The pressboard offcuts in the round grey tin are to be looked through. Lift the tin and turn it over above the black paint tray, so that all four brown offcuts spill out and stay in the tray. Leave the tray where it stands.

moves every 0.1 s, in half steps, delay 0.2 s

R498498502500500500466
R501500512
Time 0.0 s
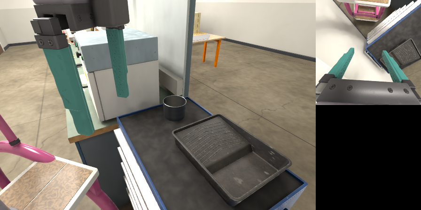C532 R479535303500600500531500595080e383471292

R505504530502502502500
R512512557503502506500
R517518583505504510500
R523524600507504511500
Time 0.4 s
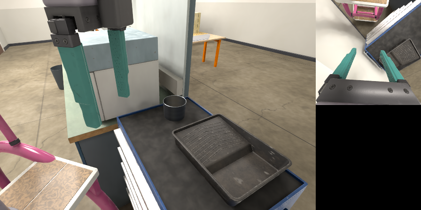C532 R480535307499600501532499595052e384471292

R524528608507504511500
R524532610507504511500
R526532610507504511500
R526534608507504511500
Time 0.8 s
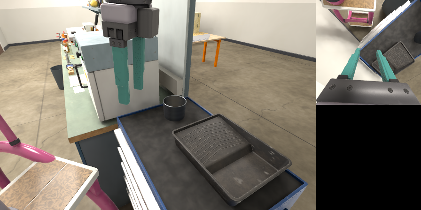C532 R485542330490599506535498594046e401470295

R524534608507504511500
R523536606507504509500
R525538606509504509500
R525540604509506509500
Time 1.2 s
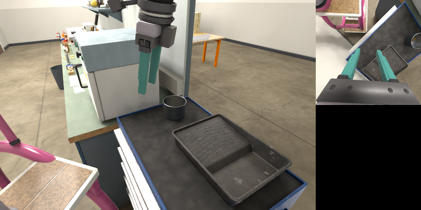C532 R490548350483598510537497593046e414472298

R525542604507506511500
R523544604507504511500
R523546604507504511500
R523546600509504509500
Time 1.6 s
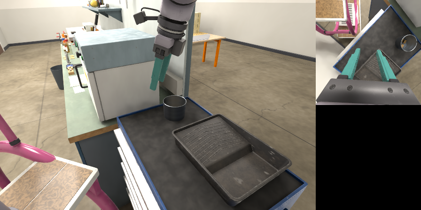C532 R496557372475596515541496591046e431478306

R523550600509504511500
R522552598509506511500
R522556598507506511500
R520558594507506511500
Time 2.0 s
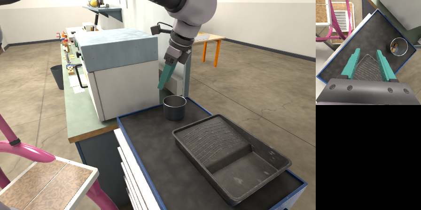C532 R501568393468592521544495590046e447487316

R518562593509506513500
R517566589512506515500
R515570585512506515500
R510578577512506517500
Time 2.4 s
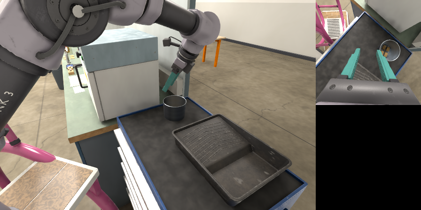C532 R505581413460588527548495588046e461501328

R503582566512508517500
R501574544510508515500
R497554526507506511500
R495530511505504508500
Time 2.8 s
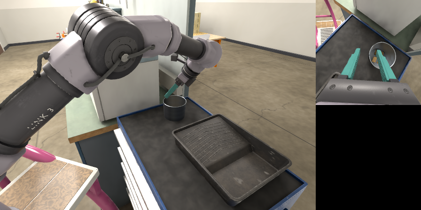C532 R507598428451580535553495585046e473518337

R496510502
R498500498502500500500
hold
hold
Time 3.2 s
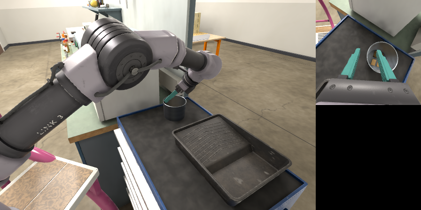C532 R507604430448576539555495583046e476525339

R496502502
R495512509
R495530511
R493544509
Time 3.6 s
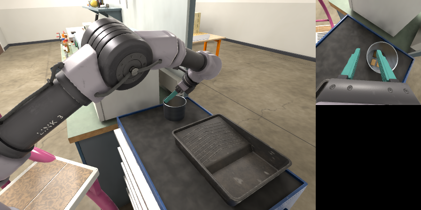C532 R507604431448576539555494584046e476525339

R493554507
R491556507
R492552505
R492544503500500500460
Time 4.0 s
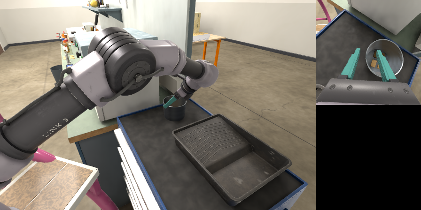C532 R506614433448576539555495584046e478529341

R494532503500500500460
R494520501500500500460
R496510500500500498460
hold
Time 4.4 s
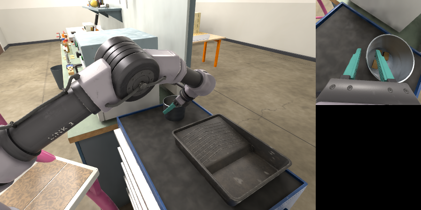C532 R505623434448576539555495584024e479534342

hold
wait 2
R498490498
R498474498
R498442498
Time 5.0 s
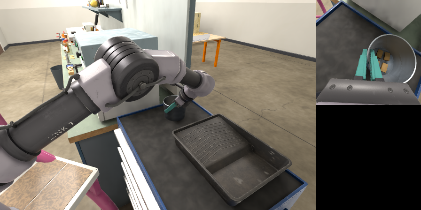C532 R505623434449577539555494584007e479534343

R500418496498500498500
R508402481491500495500
R518404464485500494500
R534416438481500490500
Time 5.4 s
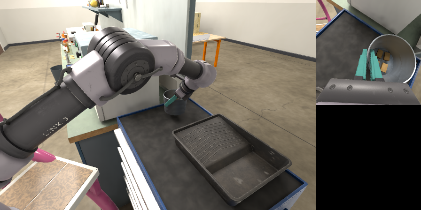C532 R505612433449578537555495584007e477529342

R543438417477500488500
R550456404474500487500
R554468400474500487500
R555480396477500488500
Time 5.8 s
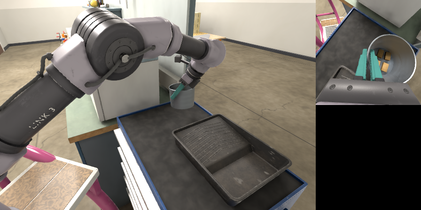C532 R513596419455586525555504583007e473520339

R557488393479498488500
R557494395479498488500
R557496395479500488500
R555498396479500490500
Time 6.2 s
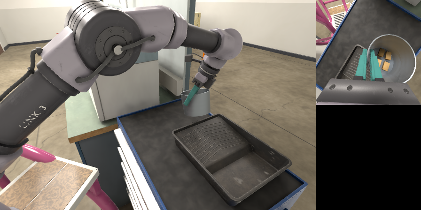C532 R525593398463592511555513582007e472516335

R555500396479500490500
R557502395479500488500
R557502395477500488500
R555502396476498486500
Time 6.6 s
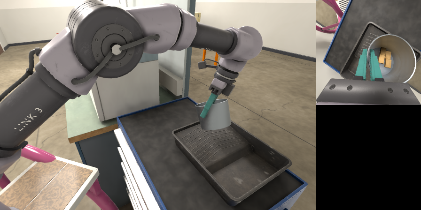C532 R537593376469595497557521579007e474516331

R556502398472498485500
R552502402470500483500
R543504417468500483500
R529502447470500485500
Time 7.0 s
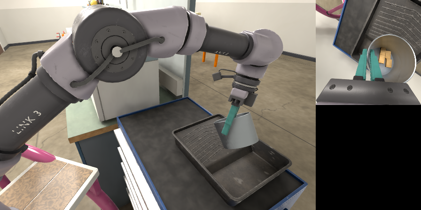C532 R550594355479595479559530575007e476517328

R514498476477498488500
R502496496487498493500
R498496498496500496500
hold
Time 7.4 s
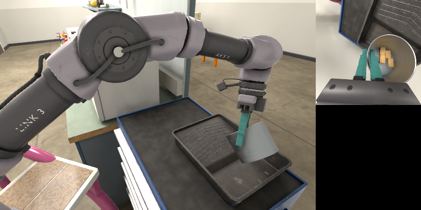C532 R555595345487591461562538569007e476519331

hold
R498498500
hold
R496496500
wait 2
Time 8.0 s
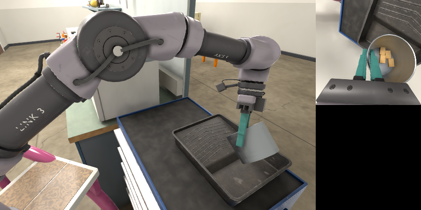C532 R555595345488591461562538569007e476519332

hold
R496496500493500495500
R496498500485500492500
R494500505474500487500
R496504504468500483500
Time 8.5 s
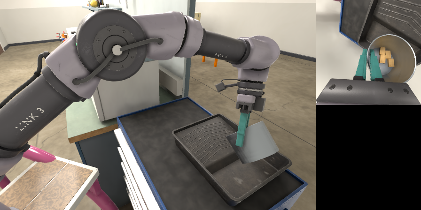C532 R555595345489591459563538568007e475518333

R495506507466500481500
R494506503466500481500
R494506505466500481500
R496508504464500484500
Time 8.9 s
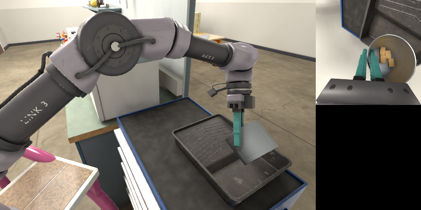C532 R555597346498581442567545559007e471521342

R496512504464500484500
R496510502466500481500
R494506503466498481500
R494506503466500483500e491546543
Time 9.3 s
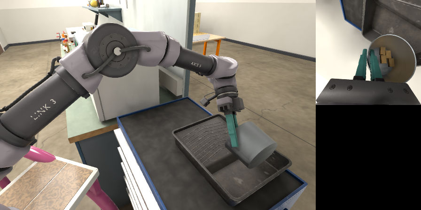C532 R554599347506564423573550547007e468528353

R496506502466500483500
R498504500468500483500
R496500502472500485500
R496496502474500487500
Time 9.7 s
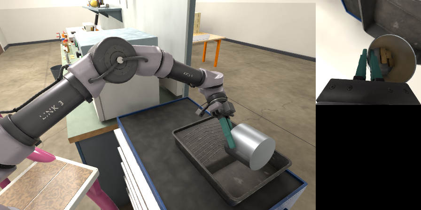C532 R554601347513542410579550535007e466537362

R496492500474500487500
R498486500474500487500
R496476500474500487500
R496468498474500487500
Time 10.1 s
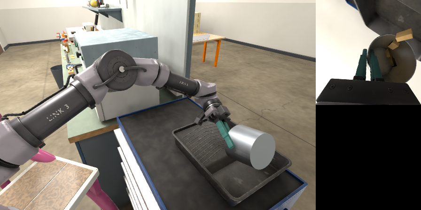C532 R554601348516523404584548526007e464546369

R496464500474500487500
R498462498475500489500
R498458500475500489500
R498458500476500486500
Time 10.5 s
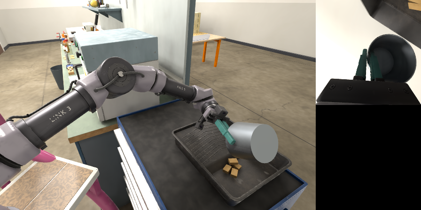C532 R553596348518503402588544517007e462553373

R498464498481500488500
R498472498485500492500
R496484498
R496492498496500498500
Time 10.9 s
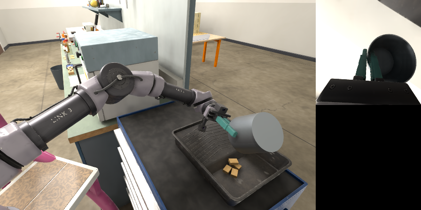C532 R554588348517486402592539511007e460559376

hold
hold
hold
hold
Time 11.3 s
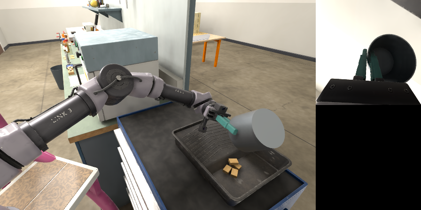C532 R553586348517481403592538509007e460560377

R498496496
hold
R498496496
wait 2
R498510498508500503500
R498524498517500508500
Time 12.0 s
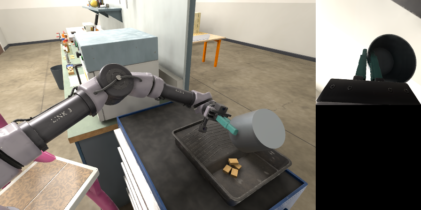C532 R553586348517482403592538509007e460559377

R498538498527500511500
R496548498534500515500
R498548498536500516500
R498542498536500518500
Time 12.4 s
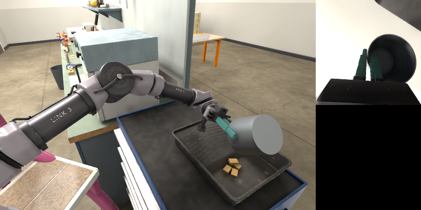C532 R554591348518493402590541513007e461556375

R498528498536500518500
R498514496536500516500
R500502496536500516500
R500494496536500516500
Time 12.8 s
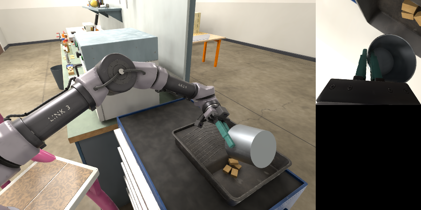C532 R554601348517520403584548525007e464547370

R500488496536500516500e516436446
R497486494536500516500e516440444
R499484494536500518500
R500484496536500518500
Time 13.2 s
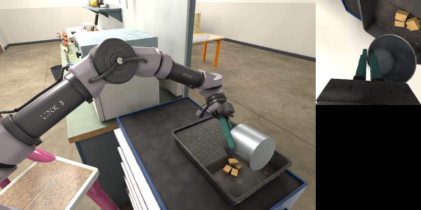C532 R554601347513546412578550537007e466535360

R501484494536500516500
R499484494536500516500
R499484494536500516500
R499484494536500516500
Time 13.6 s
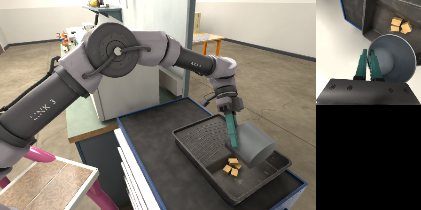C532 R554598346505568427571549550007e469525349

R499488494536500518500
R500488496536500518500
R498492500536502516500
R493492509536502516500
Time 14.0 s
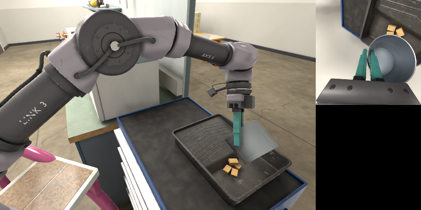C532 R555596345495585447565543563007e472519338

R478492537534500517500
R461490567534500517500
R445490592532500517500
R440490599530500515500
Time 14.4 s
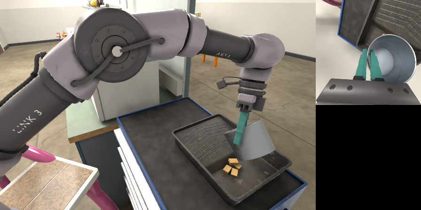C532 R553595348484594470561534572007e476517329

R437492605526500513500
R437492605523500512500
R439494605523500512500
R441494603523500510500
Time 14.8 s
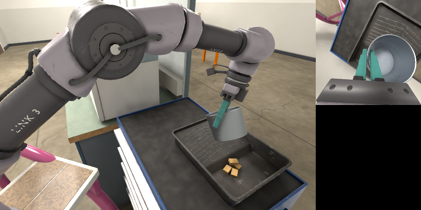C532 R542593368473596490557524578007e474515329

R441496603521502510500
R439496603521502510500
R439500605521500510500
R441502603523500510500
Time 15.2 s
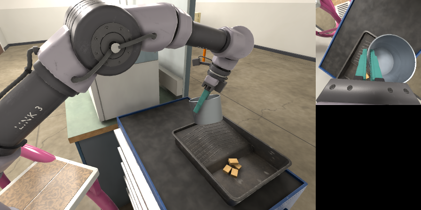C532 R528593392465593506556515582007e472515334

R441510603523500512500
R440518601525500511500
R442532597525500511500
R447542588526502513500
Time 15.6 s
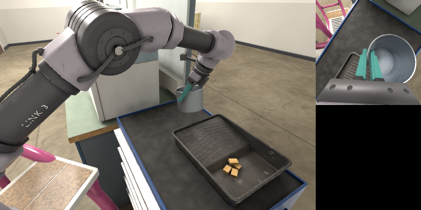C532 R517594411458589519555508583007e471517337

R457564571523502512500
R471578549521500508500
R484580524515500504500
R495572507
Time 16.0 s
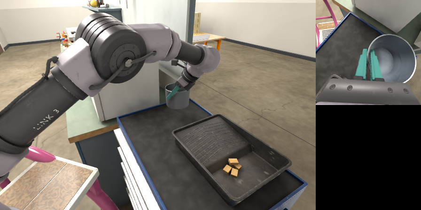C532 R506606431450579535555497584007e475526342

R498558498
R500542498500500500500
R500528496
R500516498
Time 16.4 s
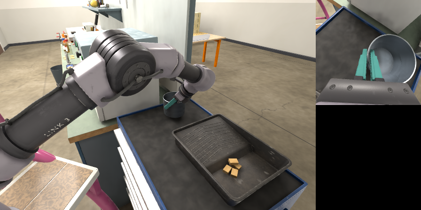C532 R505619434449577538555495584007e478531342

hold
R498500498
hold
hold
